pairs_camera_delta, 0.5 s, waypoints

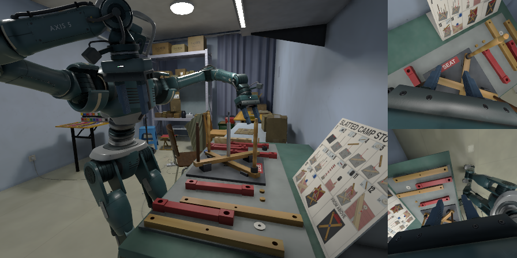R -151 -52 482, 7 92 38, -96 -4 28, 43. L 273 -37 857, 25 94 -22, -88 12 -47, 50. Base. Camera 375, -3 -98 -19

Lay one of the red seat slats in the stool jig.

R: position x=+0 y=+0 z=+0 | L: position x=+13 y=-54 z=+61 rotation rx=+8.6 ry=-19.3 rz=+3.6 | base forward=+0 left=+0 turn_left=+0.0
